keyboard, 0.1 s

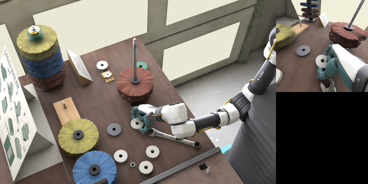R -9 1242 743, -45 86 -22, -47 -2 88, 29, tips 16 17 109, 16 77 108, 6 44 68, -10 40 61, -21 40 55. Base. Camera 1242, 0 81 59, 100 0 0

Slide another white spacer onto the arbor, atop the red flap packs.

> r3 x15 middle 0 0 -2 ring 0 1 -1 little 0 1 -2
